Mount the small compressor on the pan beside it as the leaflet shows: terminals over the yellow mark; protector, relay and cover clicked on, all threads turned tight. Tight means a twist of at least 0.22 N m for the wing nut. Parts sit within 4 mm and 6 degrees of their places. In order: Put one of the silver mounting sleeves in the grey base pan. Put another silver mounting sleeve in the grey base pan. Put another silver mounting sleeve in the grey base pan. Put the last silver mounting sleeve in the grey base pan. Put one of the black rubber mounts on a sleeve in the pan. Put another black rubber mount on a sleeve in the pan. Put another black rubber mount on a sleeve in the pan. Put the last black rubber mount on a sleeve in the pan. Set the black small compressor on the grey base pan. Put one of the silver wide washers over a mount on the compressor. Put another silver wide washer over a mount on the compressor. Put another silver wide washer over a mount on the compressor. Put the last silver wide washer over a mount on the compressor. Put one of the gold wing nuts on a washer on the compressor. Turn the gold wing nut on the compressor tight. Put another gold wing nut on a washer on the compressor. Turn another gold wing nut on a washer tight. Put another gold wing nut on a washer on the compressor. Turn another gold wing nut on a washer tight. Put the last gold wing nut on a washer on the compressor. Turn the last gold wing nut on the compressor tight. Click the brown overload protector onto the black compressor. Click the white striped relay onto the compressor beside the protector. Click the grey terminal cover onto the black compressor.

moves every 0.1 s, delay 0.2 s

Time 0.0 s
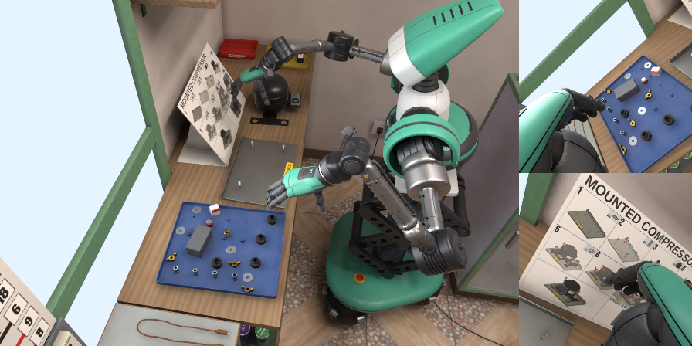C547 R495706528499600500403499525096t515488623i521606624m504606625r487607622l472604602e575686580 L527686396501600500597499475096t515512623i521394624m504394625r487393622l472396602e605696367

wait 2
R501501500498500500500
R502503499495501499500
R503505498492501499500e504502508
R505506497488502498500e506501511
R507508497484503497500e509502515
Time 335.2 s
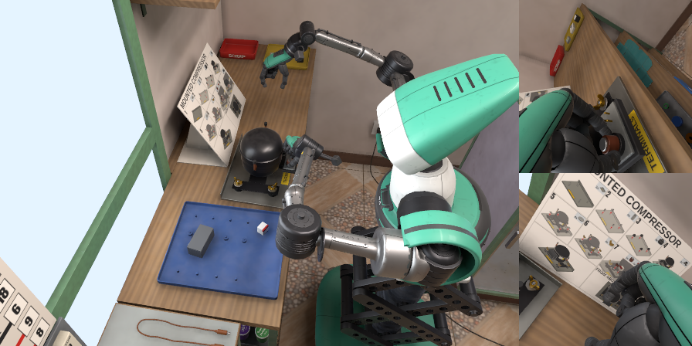C547 R515704546500600500401500513030t515516625i515578625m506544574r490540566l479539559e618685542 L531740485465593512481505402008t515468624i515436626m507456566r490458559l479459554e525684373

Lt502493499i501506499
Lt502492498i501507498m500500499
Lr499500499l500500499
Lt501496499i500504499r500500499
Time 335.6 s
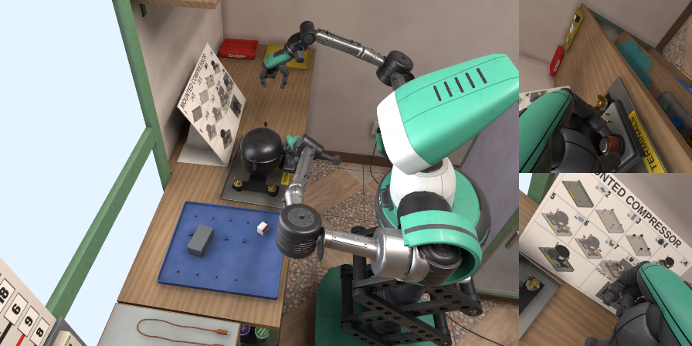C547 R515704546500600500401500513030t515516625i515578625m506544574r490540566l479539559e618685542 L531740485465593512481505402008t515469624i515437626m507456565r490458557l478459552e525684374

Lt500501500i500499500m500500501r500500501l500500501
Lr500500501l500500501
Lt500502500i500498500
Lt501502500i500498500
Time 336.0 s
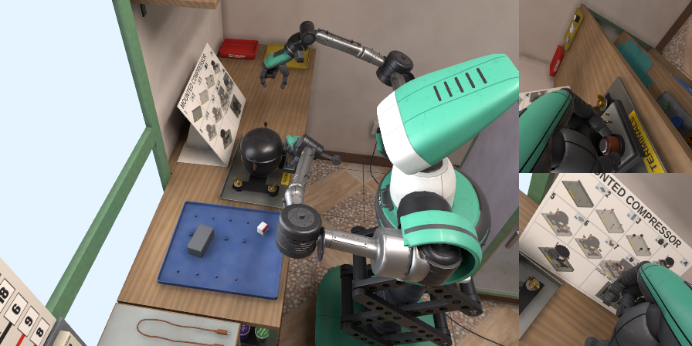C547 R515704546500600500401500513030t515516625i515578625m506544574r490540566l479539559e618685542 L532740485465593512481505402010t514470624i515436626m507455564r490458557l478459552e525684374

Lt501503500i500497500
Lt501509500i500493500m500501503r500500502l500500502
Lt501510500m500502504
Lt501507500m500500506r500503504l501502503
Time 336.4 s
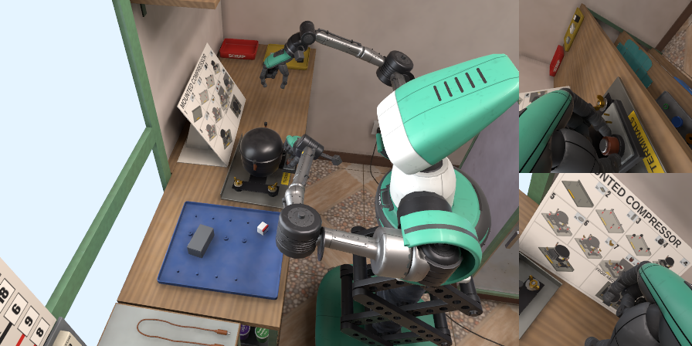C547 R515704546500600500401500513030t515516625i515578625m506544574r490540566l479539559e618685542 L532740485465593512481505402013t515473624i515433626m507455565r490458558l478459553e525684374

Lt500501500m500500506r500502504l501501503
Lr500502504l500500503
Ll500500503
Lm499500501r500500502
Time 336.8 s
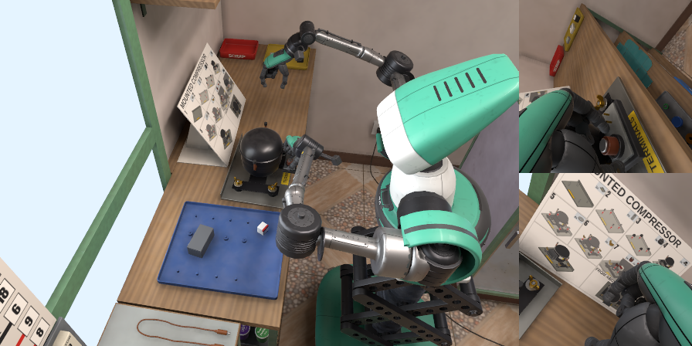C547 R515704546500600500401500513030t515516625i515578625m506544574r490540566l479539559e618685542 L532740485465593512481505402023t515480624i515428626m507456572r490460562l478460556e525684374

Lr500500502
L500497500m500500501
L500492500l501501501e500493499
L500488500500500504500e501488500
L501487499502500510500
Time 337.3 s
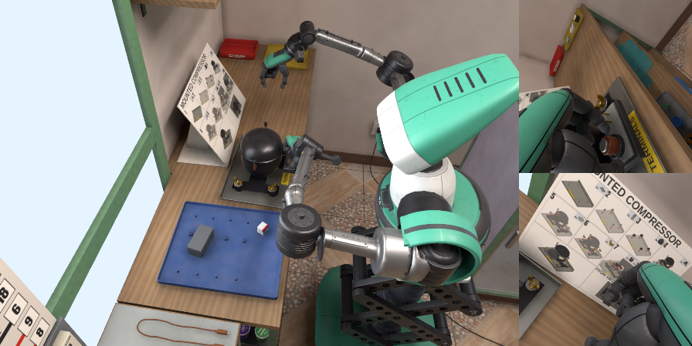C547 R515704546500600500401500513030t515516625i515578625m506544574r490540566l479539559e618685542 L532740485465593512481505402022t515479624i515428626m506457574r490460565l478460559e525684374

L501489493502500511500r500499500
L498494482
L496499480
L497502487
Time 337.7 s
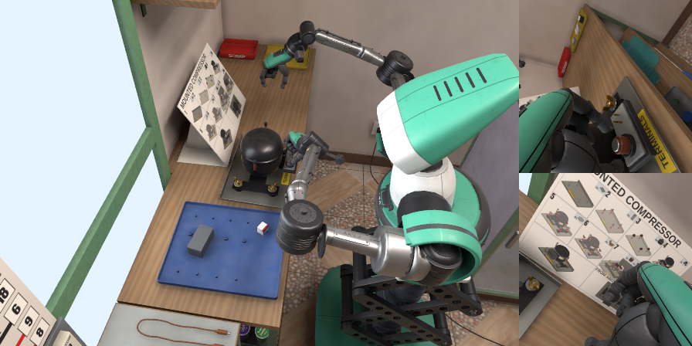C547 R515704546500600500401500513030t515516625i515578625m506544574r490540566l479539559e618685542 L531735484456589513481505402022t515479624i515427626m507457574r490460566l479461560e525680373

L500503496
L500501500500500500500
hold
hold
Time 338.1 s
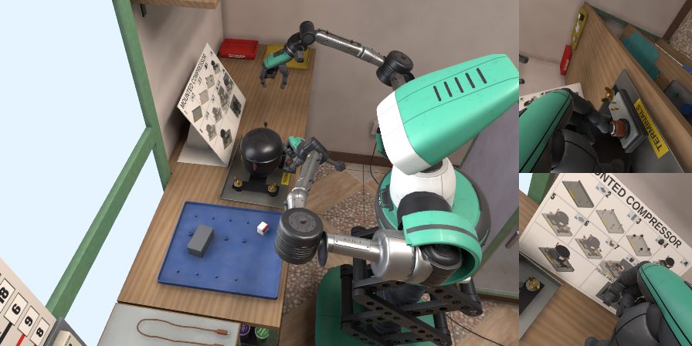C547 R515704546500600500401500513030t515516625i515578625m506544574r490540566l479539559e618685542 L530736479455588514481505402022t515479624i515427626m507457574r490460566l479461560e524680368

hold
L501501499
L501502499
L501504499
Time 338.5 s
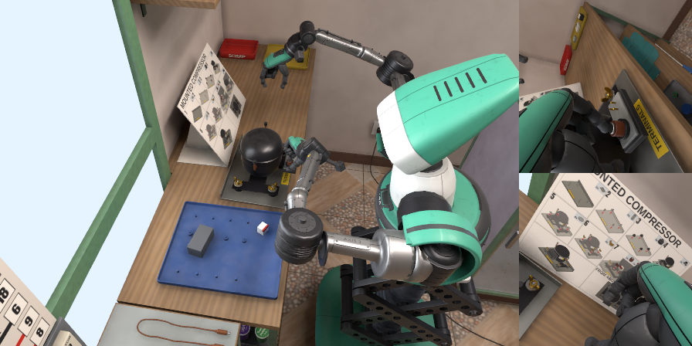C547 R515704546500600500401500513030t515516625i515578625m506544574r490540566l479539559e618685542 L530736479455588514481505402022t515479624i515428626m507457574r490460566l479461560e524680368

L500506500
L500509500
L500512499
L500515499i501501500
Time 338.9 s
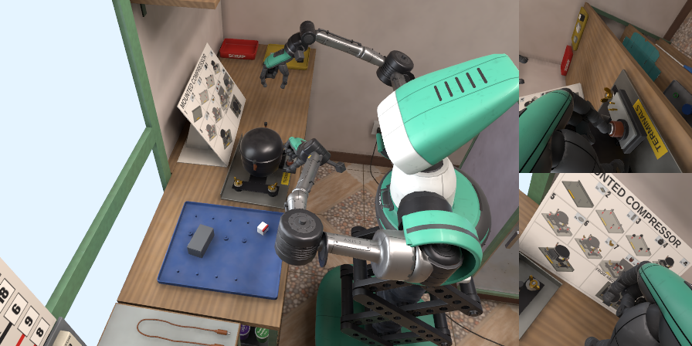C547 R515704546500600500401500513030t515516625i515578625m506544574r490540566l479539559e618685542 L530736479455588514481506402022t515479624i514427625m507457574r490460566l479461560e524681367

L500517499
L500517499
L500517499i502501501
hold
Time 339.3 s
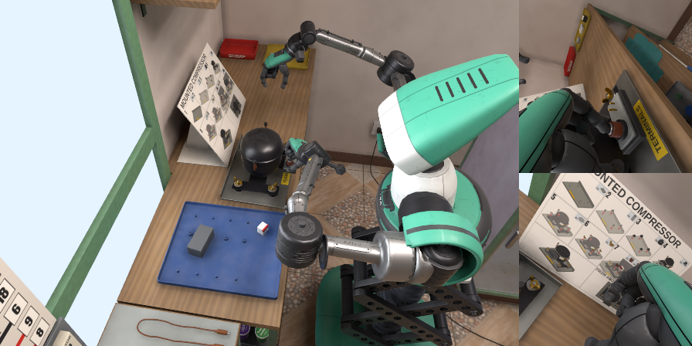C547 R515703545500600500401500513030t515516625i515578625m506544574r490540566l479539559e618685542 L530737479454587517481509402022t515479624i514427625m507457574r490460566l479461560e524682367

hold
L500511500
L500505500i503502501e501492505
L500499500i503502501
L500493502i503502501
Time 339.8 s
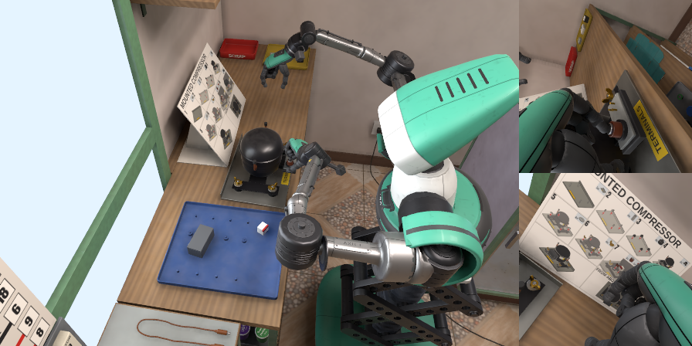C547 R515704545500600500401500513030t515516625i515578625m506544574r490540566l479539559e618685542 L530737479454587517481509402023t515479624i514427625m507457574r490460566l479461560e524683366

L502493511
L504496520i500501500
L504503517i499499499
L501508508i498499499
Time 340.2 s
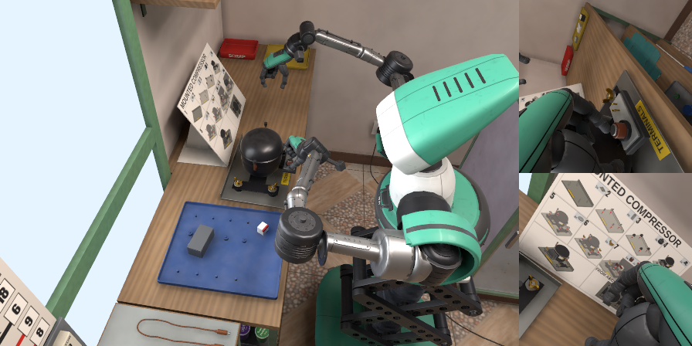C547 R515704546500600500401500513030t515516625i515578625m506544574r490540566l479539559e618686542 L530735480455588514481506402021t515479624i517429626m507457574r490460566l479461560e524680369

L499511500
L500511499i499499500
L500507499
hold
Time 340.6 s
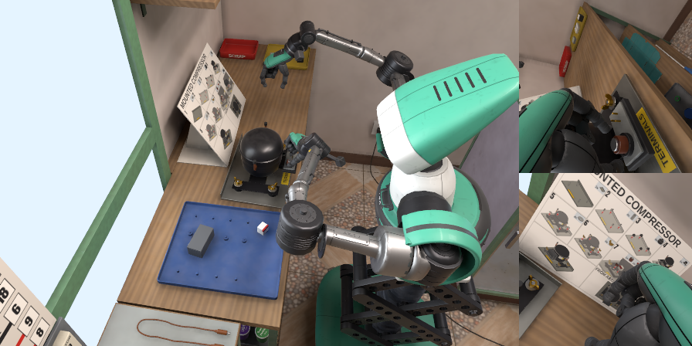C547 R515704546500600500401500513030t515516625i515578625m506544574r490540566l479539559e618685542 L531737485455588513481505402022t515479624i515428625m507457574r490460566l479461560e525681374

hold
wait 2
Lt500495500i500504500
hold
L501500501i500504500
